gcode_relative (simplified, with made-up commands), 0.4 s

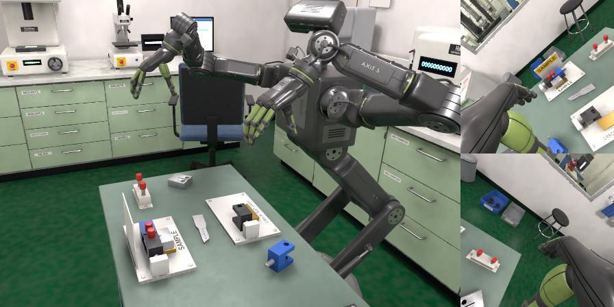R 561 -60 308, 0 0 -100, 100 0 0, 96, tips 15 -12 123, 21 106 124, 4 106 125, -13 107 122, -28 104 102. L 359 358 300, 0 0 -100, -100 0 0, 96, tips 15 12 123, 21 -106 124, 4 -106 125, -13 -107 122, -28 -104 102. Base. Camera 731 1111 611, -31 -86 -40, -94 33 2

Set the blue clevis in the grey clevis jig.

T1 G91 G1 X0.0 Y9.6 Z0.2 A-0.3 B0.0 C0.0 S96.0
T2 G91 G1 X-0.2 Y9.7 Z-2.7 A-0.3 B0.0 C0.0 S96.0
M100 (base) 0.0 56.5 0.0
